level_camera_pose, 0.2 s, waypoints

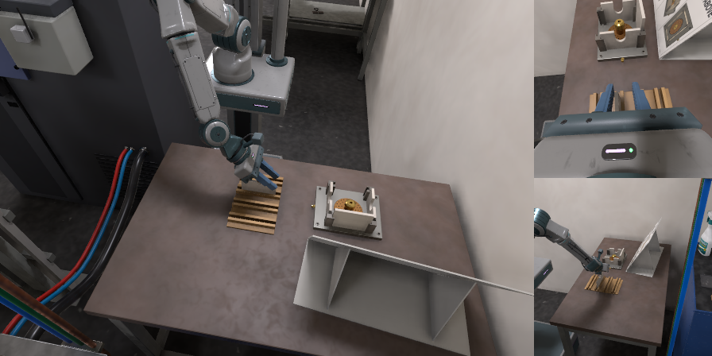R 53 705 596, 73 68 -12, -17 0 -99, 33. Base. Camera 1624, 4 76 65, 100 -5 0
R513676399573568488483500401033 B500500500

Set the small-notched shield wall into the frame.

R500678405572568488484500401033
